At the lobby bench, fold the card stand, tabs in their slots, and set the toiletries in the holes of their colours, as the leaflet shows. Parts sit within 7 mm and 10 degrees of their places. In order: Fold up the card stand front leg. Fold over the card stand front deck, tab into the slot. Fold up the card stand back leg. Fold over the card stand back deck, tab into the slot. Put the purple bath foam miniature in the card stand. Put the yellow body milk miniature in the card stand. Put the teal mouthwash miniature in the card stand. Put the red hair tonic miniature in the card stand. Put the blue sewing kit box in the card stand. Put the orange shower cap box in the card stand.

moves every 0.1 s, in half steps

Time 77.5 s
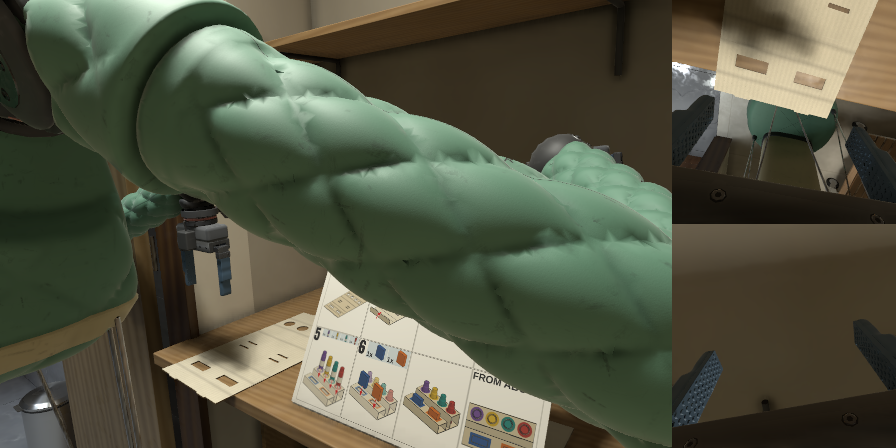C511 R609517463552507585415510552110e557536294 L434570476500600500574500433110e329554533

R497496500 L497498500
R497492500 L497494500
R496480499e503488508 L497482500e503484500
R496466499e500472508 L497468500e503468500
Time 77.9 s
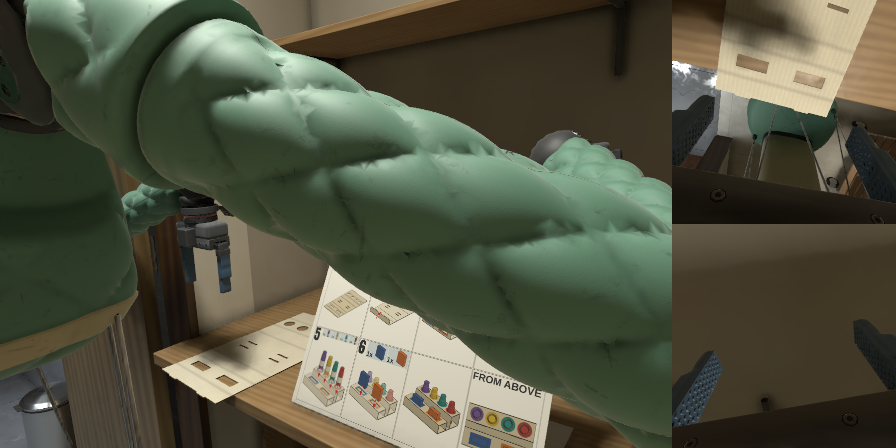C511 R609516463552507585415510551110e557535294 L434569476499600500574500433110e330553533

R496450499e503458508 L497454500e503456500
R496444499e507454510 L496446499e506454503
R497444500e507456510 L496446499e507456504
R497450500e504460510 L497452500e506458503
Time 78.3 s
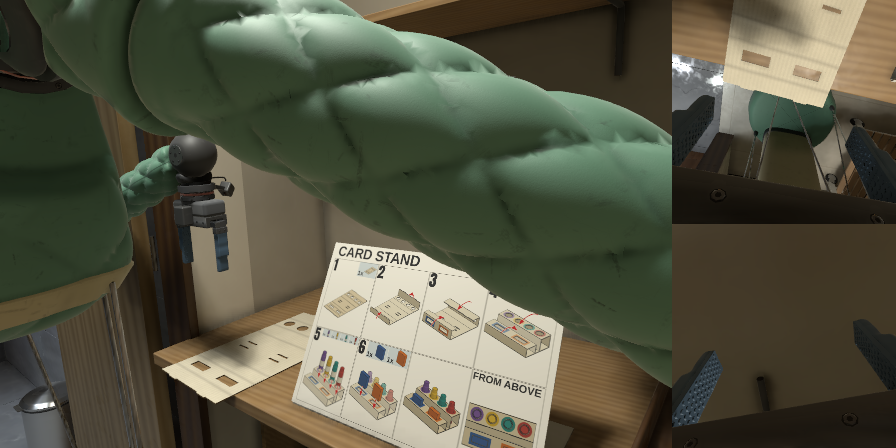C511 R609504463552507585415510552110e558525294 L434557475500600500574500433110e330544534

R497458500e501462510 L499458501e503460500
R497456500e501462510 L497456500e503458500
R496454499e501460510 L496454499e504456501
R496454499e501462510 L496458499e503458500
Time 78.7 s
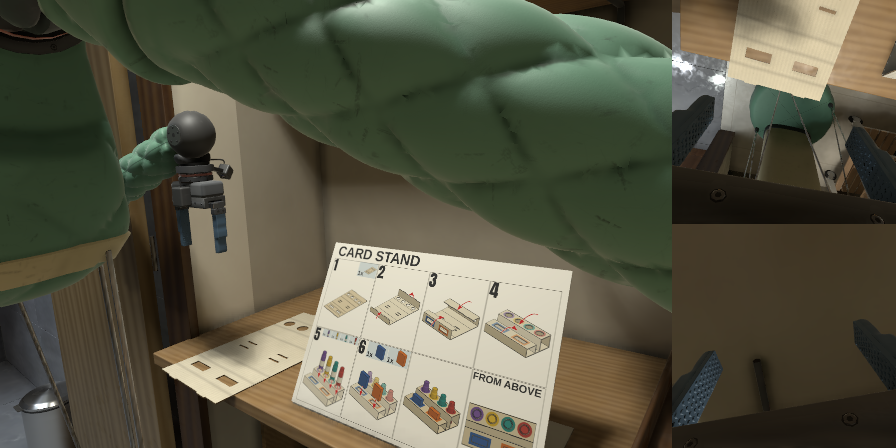C511 R609497463552507585415510552110e557516294 L434549476499600500574500433110e330535534

R496452499e501460510 L497456500e503456500
R496458499e500464511 L497460500e501456499
R496470499e499474510 L497472500e499462499
Re500488511 L497486500e499480499
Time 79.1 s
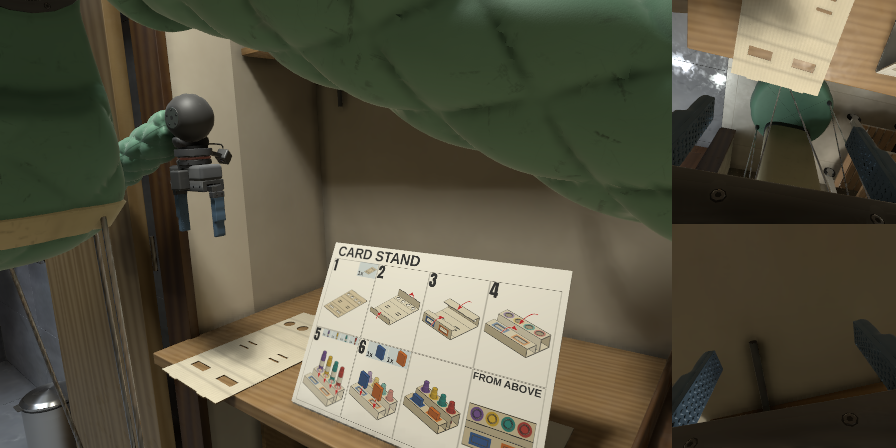C511 R609488463552507585415510551110e557508294 L434541476499600500574500433110e329526533

L497496500
hold
hold
hold
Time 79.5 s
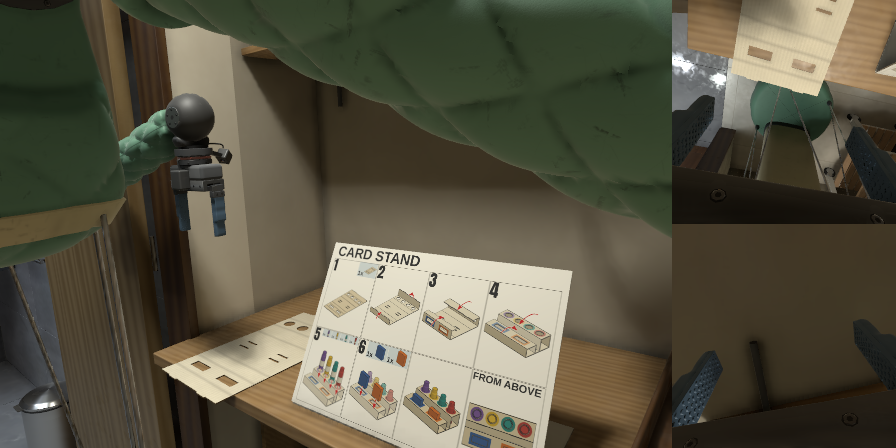C511 R609489463552507585415510551110e557508294 L434541476499600500574500433110e329525533

B499501500
B492506502
R494494500 B480514506
B468522510
